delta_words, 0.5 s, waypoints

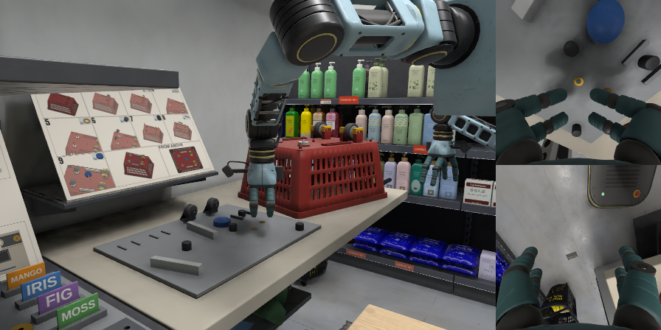R 649 257 1215, 0 100 0, -85 0 -52, 112, tips 19 -66 131, 19 66 131, -19 66 131, -19 -66 131. L 32 266 829, 0 100 0, 2 0 100, 26, tips 19 21 109, 19 -21 109, -19 -21 109, -19 21 109. Base. Camera 303, 0 17 99, 100 0 0

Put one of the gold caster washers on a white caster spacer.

R right 0 tipaway 0 L right 1 down 38 near 1 tipaway 0t500500500i500500500m500500500r500500500 B500500500
